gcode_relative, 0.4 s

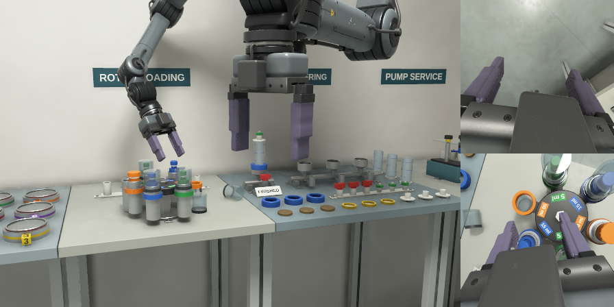R 196 -317 174, -6 55 -84, 100 3 -5, 63. L 505 294 301, 0 0 -100, 0 -100 0, 94. Base. Camera 957 655 394, -71 -68 -18, -69 72 0

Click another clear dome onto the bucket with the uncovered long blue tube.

T1 G91 G1 X-58.1 Y17.0 Z-0.9 A-11.0 B1.5 C0.4 S62.6
